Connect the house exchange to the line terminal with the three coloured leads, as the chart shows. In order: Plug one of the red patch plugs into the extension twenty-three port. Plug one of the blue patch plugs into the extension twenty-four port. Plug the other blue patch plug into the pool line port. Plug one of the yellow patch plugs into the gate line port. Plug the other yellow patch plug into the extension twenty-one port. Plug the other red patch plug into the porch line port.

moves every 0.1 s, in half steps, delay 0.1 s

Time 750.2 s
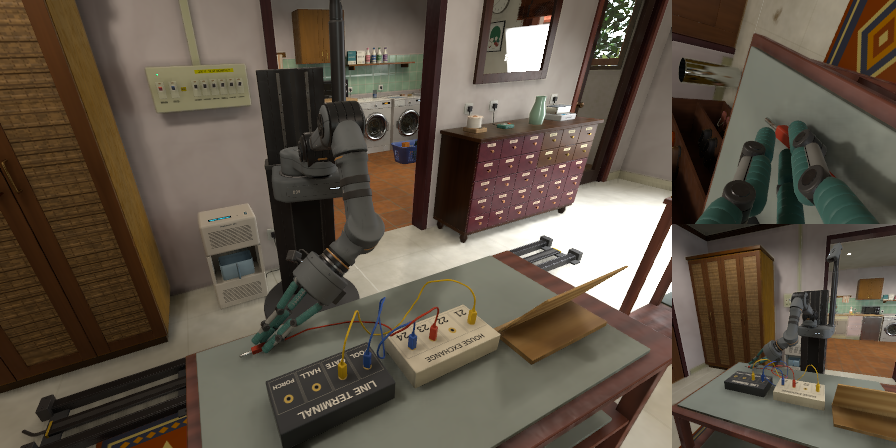C526 R459622371430561463486539591015e502528430

R500476500499504491500
R498466499497510486500
R496460499498514478500
R495460496498518473500
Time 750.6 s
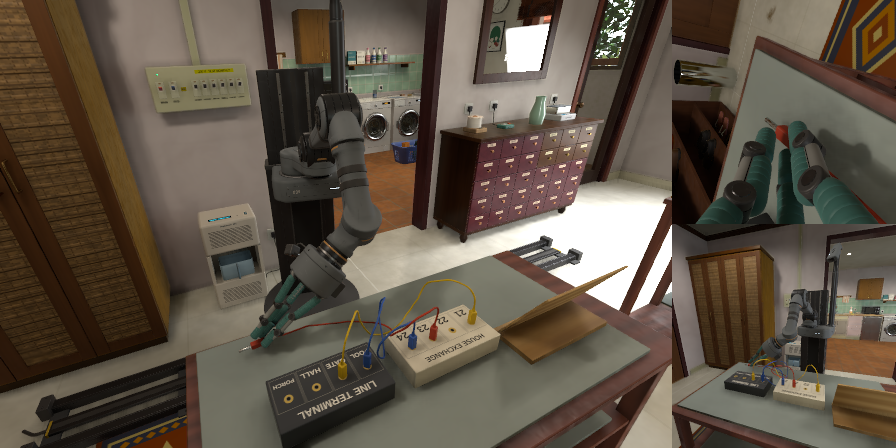C526 R459617371433566465493541591014e498521433

R495460496496520468500
R496460494496518468500
R497460492496518468500
R497462490496520468500
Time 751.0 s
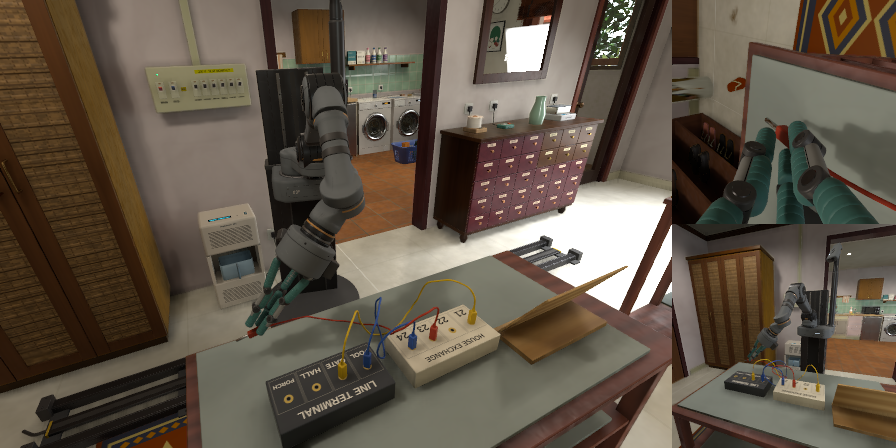C526 R459608370445579471515543589014e490512436

R498462488496520468500
R499464487497520469500
R499466482496518468500
R500470478496518468500
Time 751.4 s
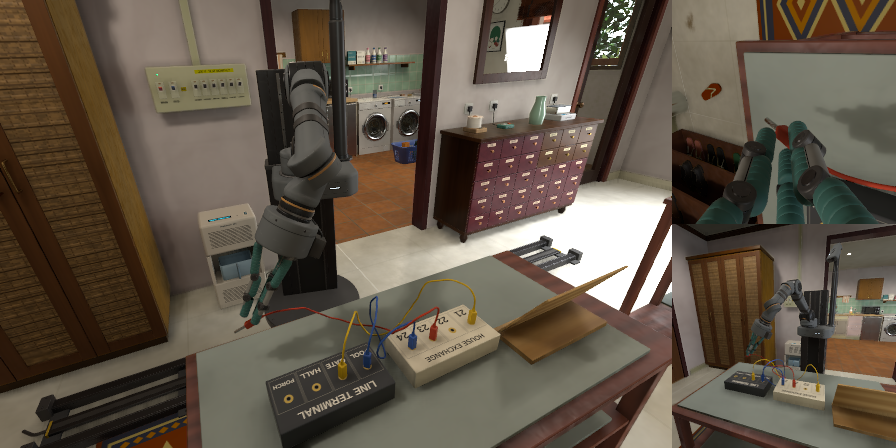C526 R459600367461589476538539584014e481508438

R500474474496520468500
R502482468496520468500
R505488465496518468500
R505488465496518468500
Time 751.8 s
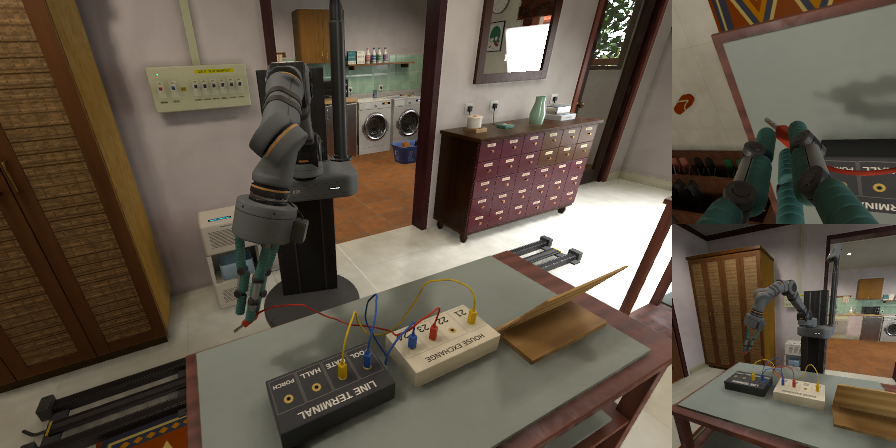C526 R459595361479595477558531576014e472510434

R510490465496518468500
R513494467496520468500
R516496465494520467500
R518496466494518467500
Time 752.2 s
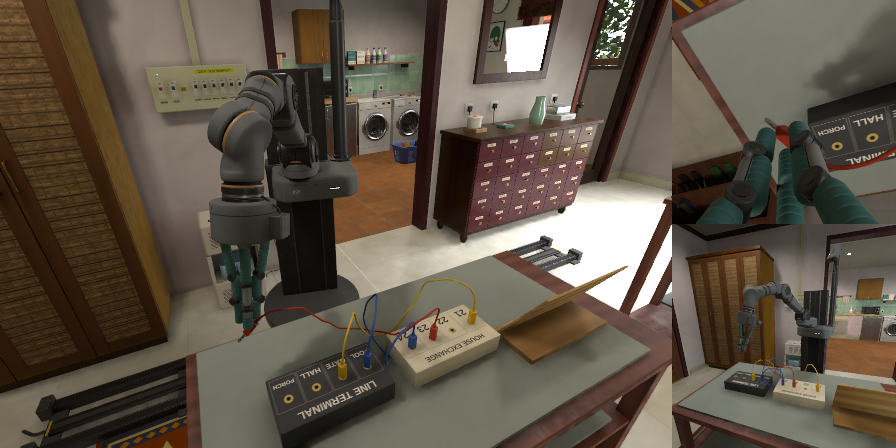C526 R461593354499597476574517566014e464516430

R519498469493518469500
R523502470496520468500
R525506471496520468500
R526508472496518468500
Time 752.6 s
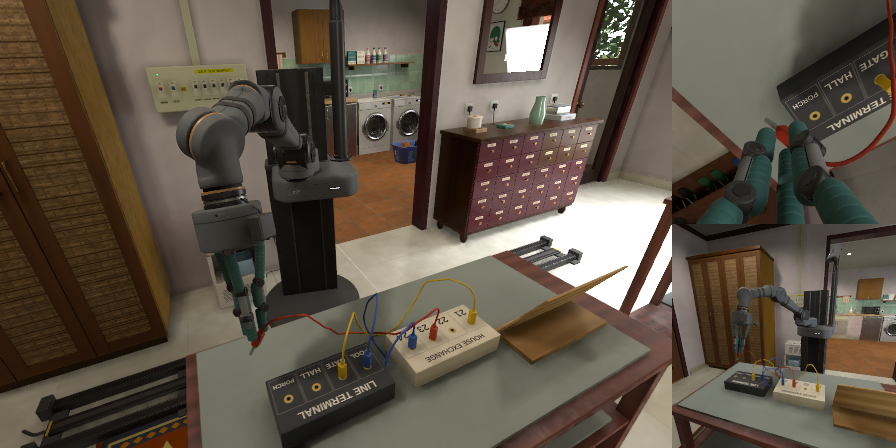C526 R467593346520594471585499552014e459521427

R526510474496520468500
R525512476496520468500
R522518477493520469500
R522524478495518470500
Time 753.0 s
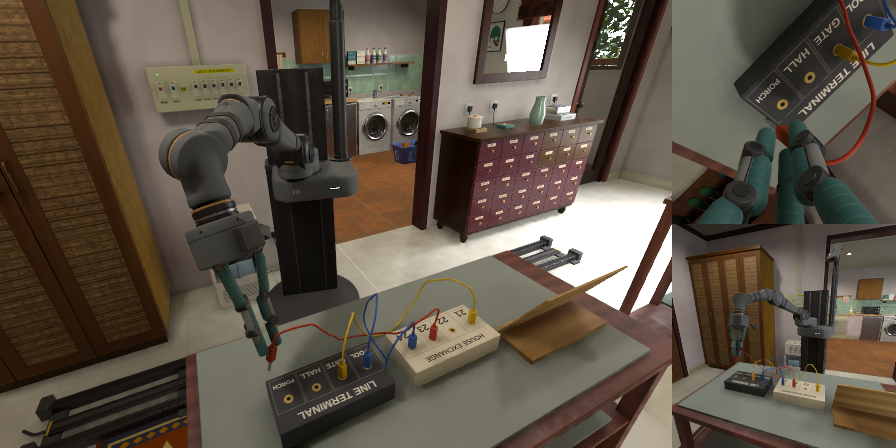C526 R472596341536586463589480540014e455524426

R517530485497516475500
R511530489497512481500
R507522494497506490500
R503514499
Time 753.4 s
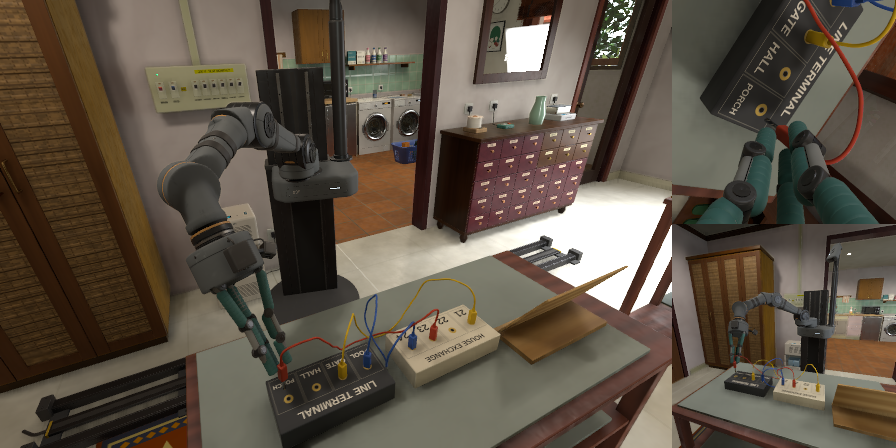C526 R475602338544579458589468533014e453527425

hold
hold
hold
R503504499
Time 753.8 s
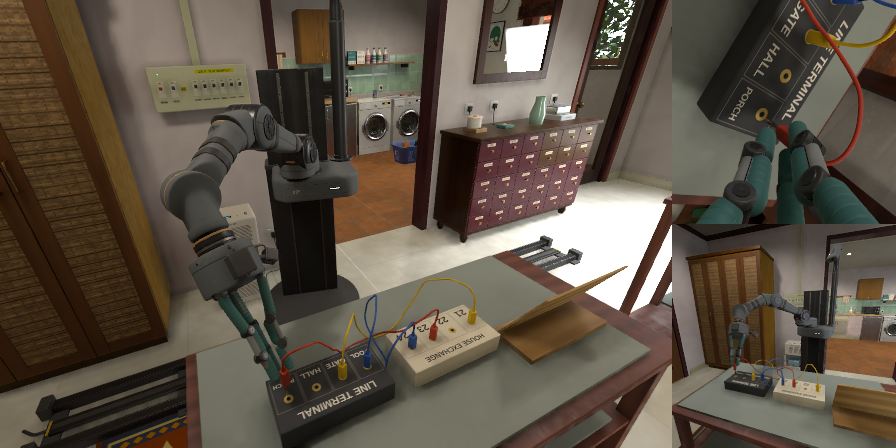C526 R475602338544579458589468533014e454527425

R503510499
R503514499
R500514500
R500516500
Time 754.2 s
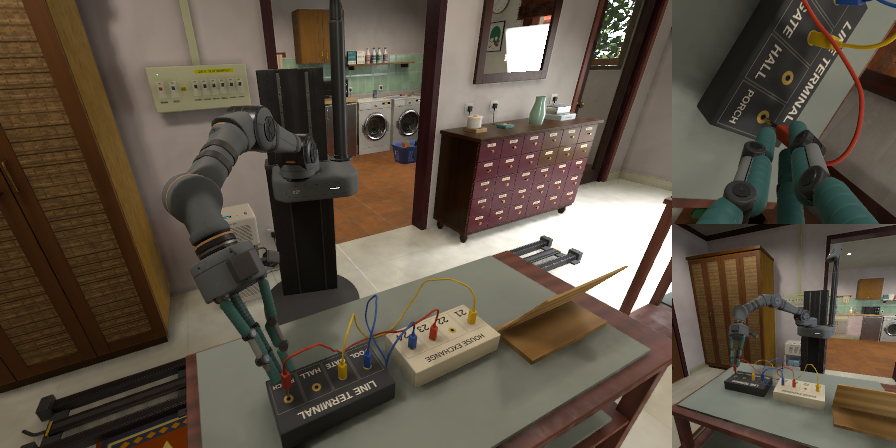C526 R475605338544579458589468533014e454528424

R500516500
R500512500
hold
hold
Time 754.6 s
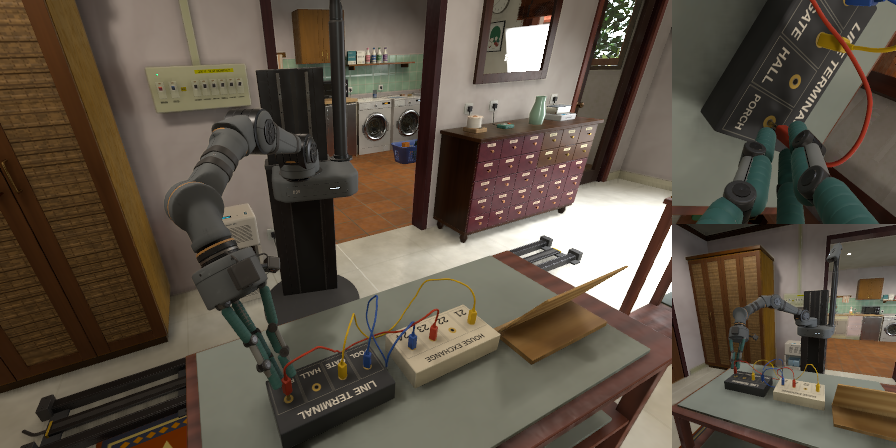C526 R475607338544579458589468533014e454529424

R500510500
R500518500
R500526500
R500530500
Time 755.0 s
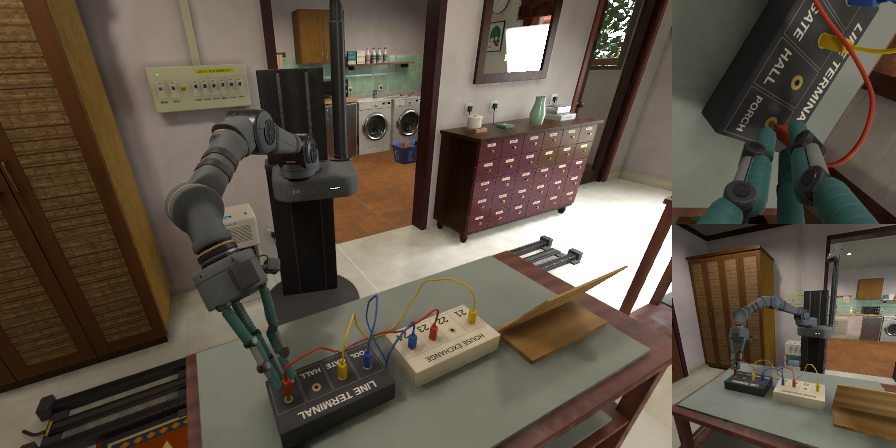C526 R475609338544579458589468533014e454530423

R500530500
R501538498
R501534498
R500532500
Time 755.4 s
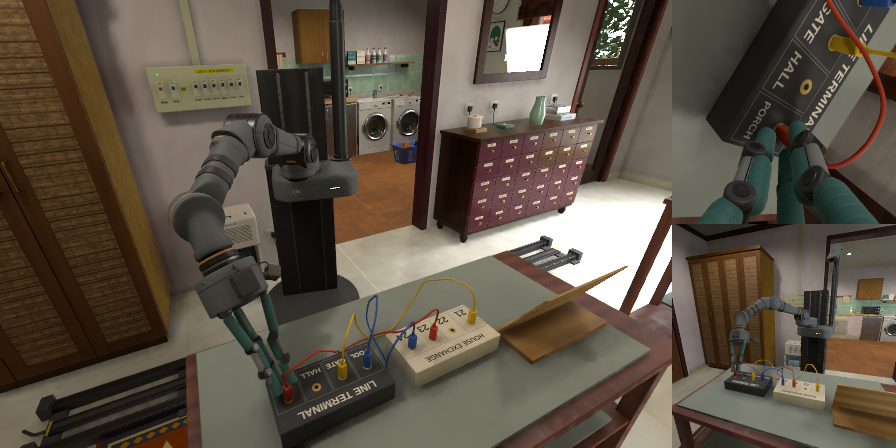C526 R475611338545578457588467533014e453532423

hold
hold
R502524501
R502514501
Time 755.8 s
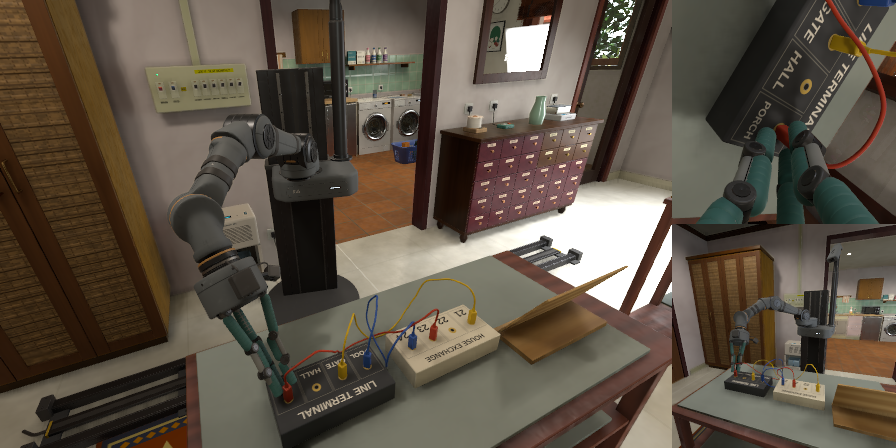C526 R475611338545578457588467533014e453532423

R502504501
R500496500
hold
hold
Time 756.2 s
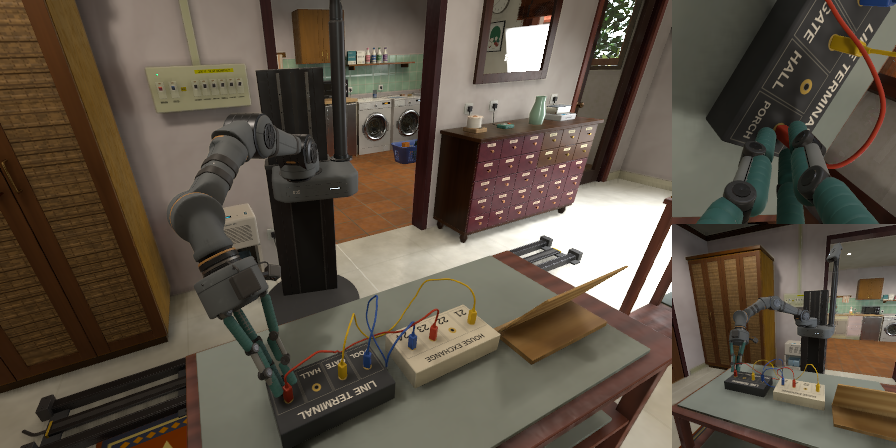C526 R475611338544579458589468533014e453531423

R499496502500500500513
hold
R500496500
hold
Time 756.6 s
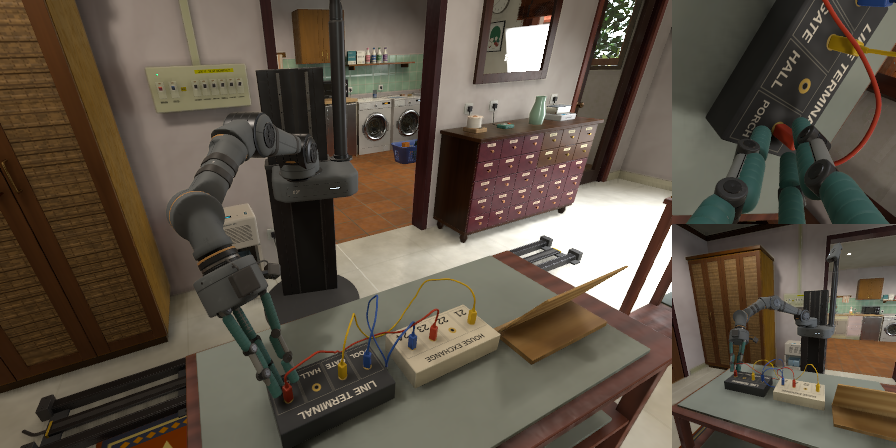C526 R475610338545579458589468533027e453531423

R499500502
R493494508
R483486517
R468472530
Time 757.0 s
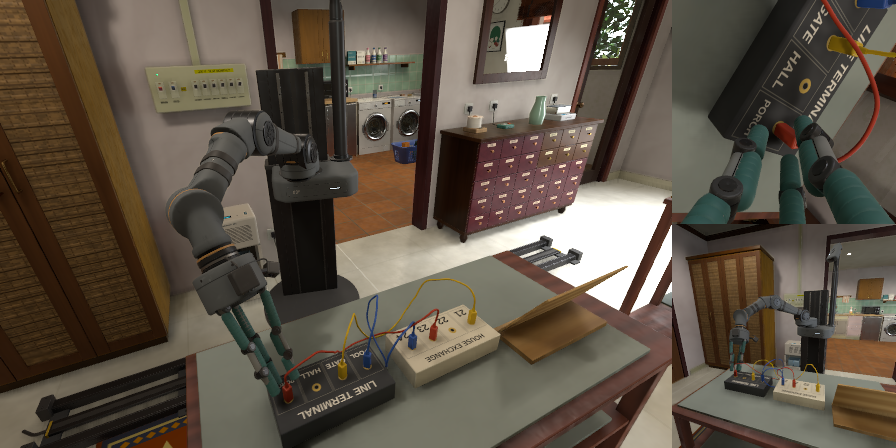C526 R473608341544579458589468533027e453529424

R459456542e488452534
R455444547e485448537
R457440547
R457436543
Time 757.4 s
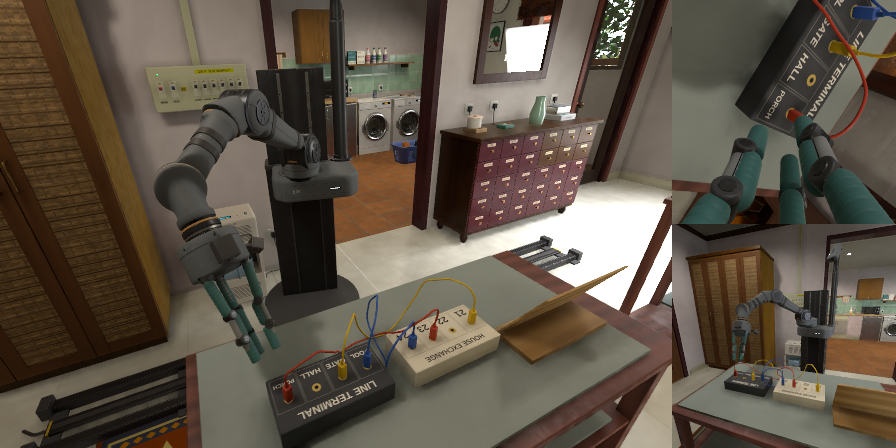C526 R464596350544579457589468533027e450517432

R458432539
R467432534
R471440529
R481456520
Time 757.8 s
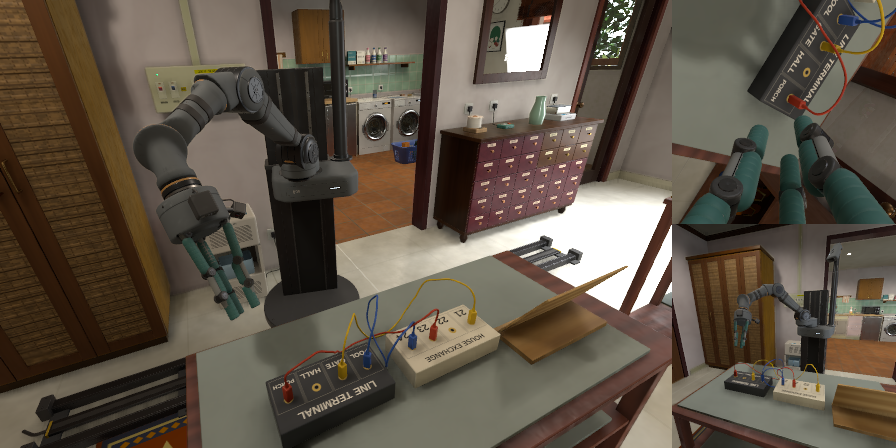C526 R457584356544579457589468533027e447508440

R489474511
R497488503
hold
hold
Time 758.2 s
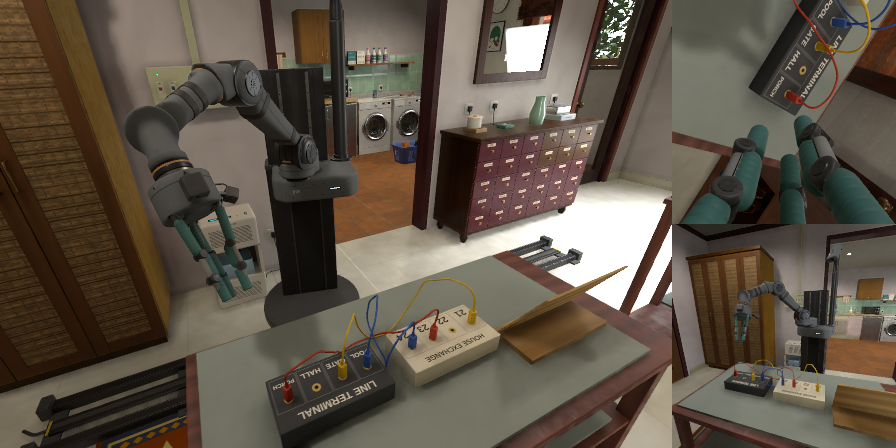C526 R456580358545579458589468533027e446507441

hold
hold
hold
hold
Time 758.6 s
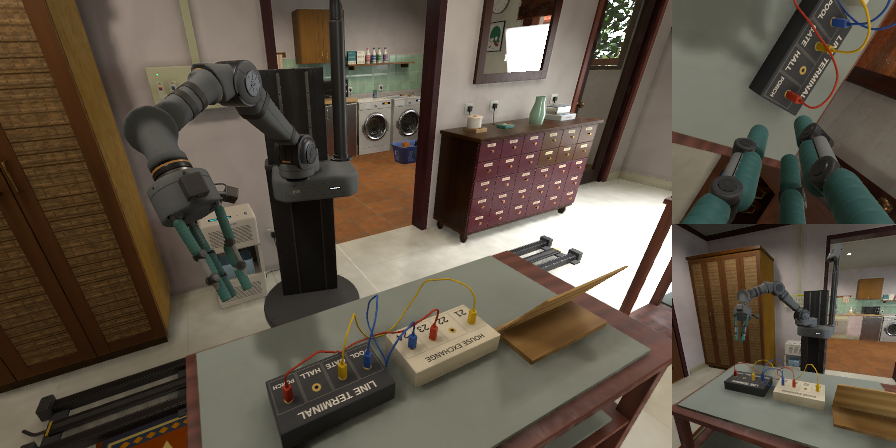C526 R456580358545579458589467533027e446507441

hold
hold
hold
hold
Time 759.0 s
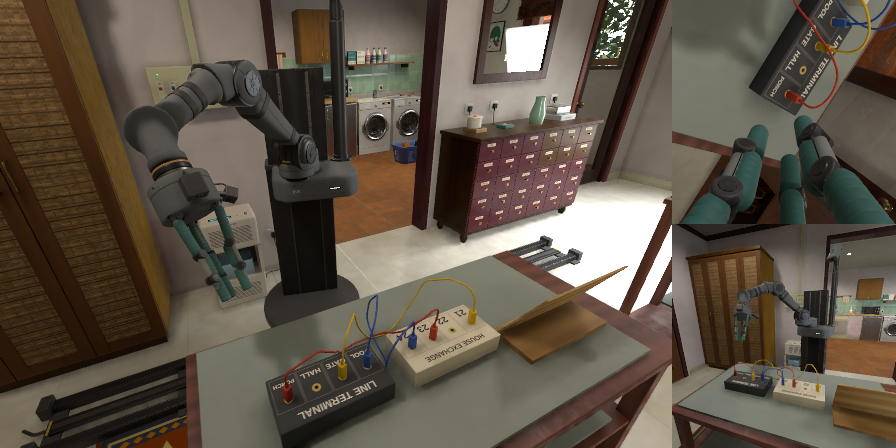C526 R456580358545579458589467533027e446507441

done
